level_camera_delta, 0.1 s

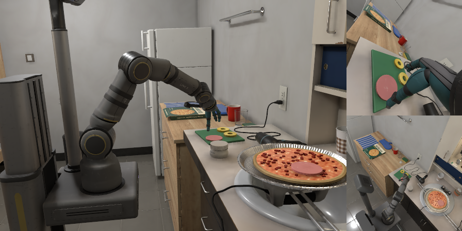R 163 351 1237, 9 98 17, 51 -19 84, 81, tips 13 -11 103, 18 89 104, 4 89 106. Base. Camera 493, -1 24 97, 100 3 0

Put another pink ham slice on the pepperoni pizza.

R506530507483500509500t500501501i500500500m500500500 B500500500
